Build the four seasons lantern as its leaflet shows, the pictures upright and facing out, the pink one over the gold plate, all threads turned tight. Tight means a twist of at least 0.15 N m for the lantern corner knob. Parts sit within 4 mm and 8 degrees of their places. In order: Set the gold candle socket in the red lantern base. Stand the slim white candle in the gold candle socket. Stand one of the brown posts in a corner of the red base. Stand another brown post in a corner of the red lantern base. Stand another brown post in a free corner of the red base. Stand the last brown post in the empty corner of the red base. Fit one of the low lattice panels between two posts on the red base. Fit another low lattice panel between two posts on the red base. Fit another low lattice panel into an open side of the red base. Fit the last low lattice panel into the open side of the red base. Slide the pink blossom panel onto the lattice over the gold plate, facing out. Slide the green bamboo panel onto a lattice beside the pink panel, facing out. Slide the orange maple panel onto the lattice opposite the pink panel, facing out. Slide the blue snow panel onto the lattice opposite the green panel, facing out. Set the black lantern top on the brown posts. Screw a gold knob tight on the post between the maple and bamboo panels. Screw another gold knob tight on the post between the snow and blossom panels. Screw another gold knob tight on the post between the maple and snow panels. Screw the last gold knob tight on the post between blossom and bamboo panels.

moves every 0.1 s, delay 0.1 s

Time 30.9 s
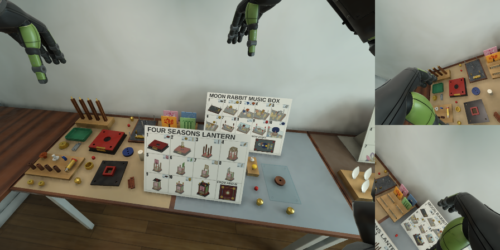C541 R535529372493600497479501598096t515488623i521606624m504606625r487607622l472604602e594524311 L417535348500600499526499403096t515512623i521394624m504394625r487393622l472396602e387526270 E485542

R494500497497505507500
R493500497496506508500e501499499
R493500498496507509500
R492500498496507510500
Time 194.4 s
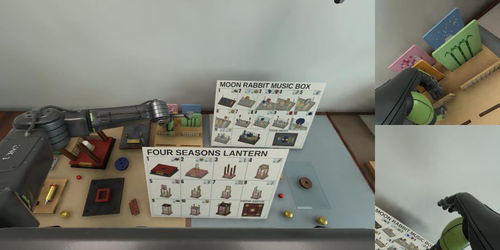C555 R572525362500600499500501600096t515488623i521606624m504606625r487607622l472604602e610521289 L478656354499598478498478402018t515470624i524436625m507437625r490459566l479461560e414579306 E500555

L499499499m500499500
Lt500495500i500505500m500505500
hold
Lt500495500i500505500m500505500
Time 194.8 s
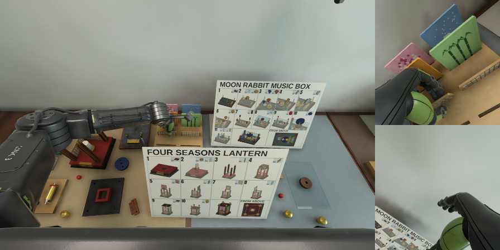C555 R572525362500600499500501600096t515488623i521606624m504606625r487607622l472604602e610521289 L478657354499598479498479402014t515468624i524439625m507440626r490459566l479461560e414580306 E500555

Lt500496500i500505500m500506500
Lt500496500i500505500m500505500
Lt500496500i500505500m500506500
Lt500500499i500505500m500501500
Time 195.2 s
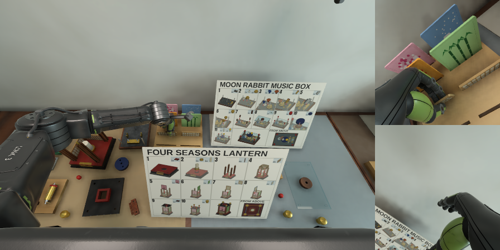C555 R572525362500600499500501600096t515488623i521606624m504606625r487607622l472604602e610521289 L478657354499598479498479402003t515463625i524445626m507445626r490459566l479461560e414580306 E500555

Lt500495498i499502499m499503498r500500499
Lt501488496i498503498m499505496r500500497l500499498
Lt502484495i498504497m499507496l501500497
Lt502486495i499505497r500500497l501500497
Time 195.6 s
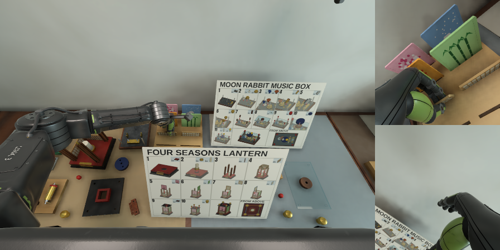C555 R572525362500600499500501600096t515488623i521606624m504606625r487607622l472604602e610521289 L478657354499598479498479402001t515462624i523446625m506446625r490459564l479461558e414579306 E500555

L499494499i499506498r500500497l501500497
L499488499r500500497
L499485499t501488496m500508496r500500497l500500498
L500487499r500500497l500500498
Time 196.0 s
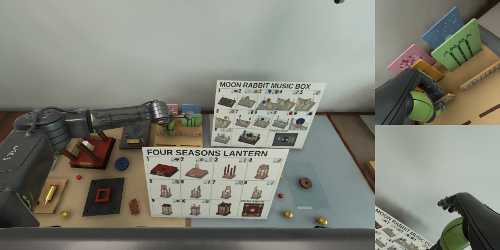C555 R572525362500600499500501600096t515488623i521606624m504606625r487607622l472604602e611521289 L478654354499598479498479402000t515461624i524446625m506446625r490459561l479461555e413578306 E500555

L500492499
Lt501489496i498507497r500499497l500499498
hold
hold
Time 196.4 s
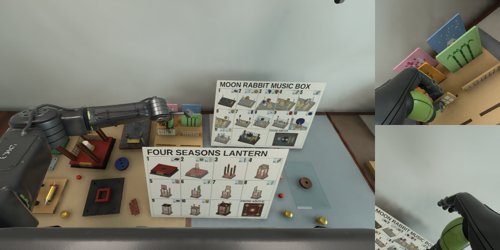C555 R572525362500600499500501600096t515488623i521606624m504606625r487607622l472604602e611521289 L478651354499598479498479402000t515461624i523446625m507446625r490459557l479460552e413577306 E500555

L499484498501506500500e495489502
L498470498502512500500r499499499l500499499e488480502
L496462498502515499500e485477501
L496463497501516499500
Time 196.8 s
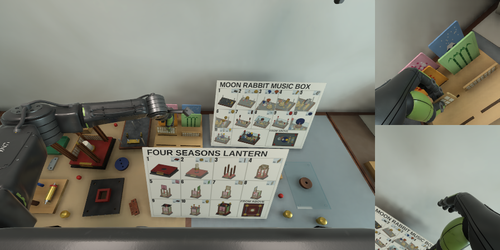C555 R572525362500600499500501600096t515488623i521606624m504606625r487607622l472604602e611521289 L478644354497598481487480403000t515461624i523446625m507447625r490458556l478459551e408571306 E500555

L494461497502516499500
L492461496502516499500
L489463495502516499500
L486464494501516499500
